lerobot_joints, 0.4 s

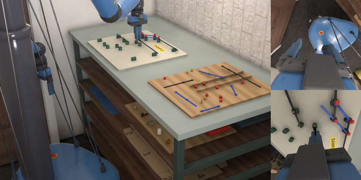R joints -17 32 64 0 -96 -47, 601 -58 834, 0 0 -100, 90 -44 0, 4. L joints 0 -37 99 0 -61 0, 151 216 628, 0 0 -100, 0 -100 0, 94. Torso joints 683. Base. Camera -894 -1244 1508, 69 56 -46, 62 -79 -4
{"right_j1.pos": -16.9, "right_j2.pos": 32.2, "right_j3.pos": 64.1, "right_j4.pos": -0.1, "right_j5.pos": -96.3, "right_j6.pos": -47.1, "right_grip.pos": 4, "left_j1.pos": 0.2, "left_j2.pos": -37.4, "left_j3.pos": 98.8, "left_j4.pos": 0.0, "left_j5.pos": -61.4, "left_j6.pos": -0.2, "left_grip.pos": 100, "t1.pos": 683.0, "forward.pos": 0.0, "left.pos": 0.0, "turn_left.pos": 0.0}

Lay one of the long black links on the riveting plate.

{"right_j1.pos": -16.9, "right_j2.pos": 32.3, "right_j3.pos": 61.9, "right_j4.pos": -0.1, "right_j5.pos": -94.3, "right_j6.pos": -47.1, "right_grip.pos": 0, "left_j1.pos": 0.2, "left_j2.pos": -37.4, "left_j3.pos": 98.8, "left_j4.pos": 0.0, "left_j5.pos": -61.4, "left_j6.pos": -0.2, "left_grip.pos": 100, "t1.pos": 683.0, "forward.pos": 0.1, "left.pos": 0.1, "turn_left.pos": 0.0}
